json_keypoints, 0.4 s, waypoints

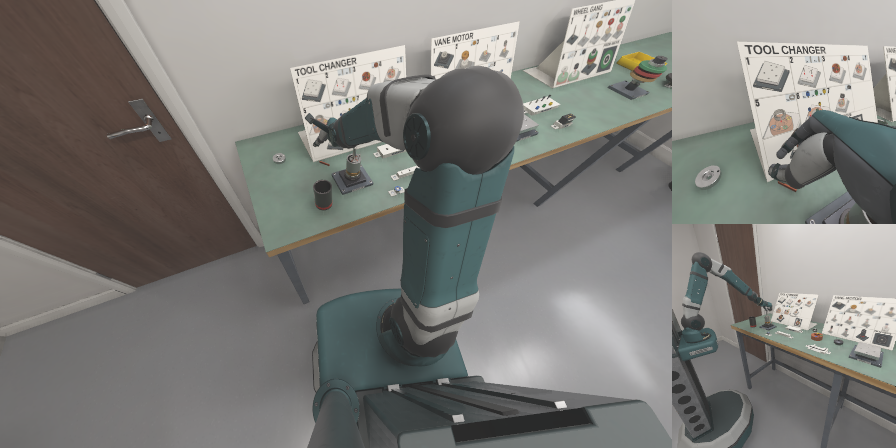R 639 162 982, 29 55 -78, 89 -46 0, 3, tips 15 34 124, 16 60 125, 6 44 74. Base. Camera 8 166 1483, 52 -5 -85, -10 -99 0
{"arm": {"points": [604.6, 95.3, 1075.7, 629.1, 167.2, 982.1, 649.6, 156.5, 982.1], "thumb": [15.3, 33.6, 123.9], "index": [15.9, 60.1, 124.8], "middle": [6.4, 43.5, 73.8]}, "base": [0.0, 0.0, 0.000]}

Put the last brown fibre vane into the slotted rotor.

{"arm": {"points": [650.7, 103.2, 1014.1, 650.2, 148.0, 902.1, 674.3, 141.7, 902.2], "thumb": [14.5, 32.1, 124.7], "index": [15.2, 60.8, 125.6], "middle": [6.4, 43.5, 74.8]}}
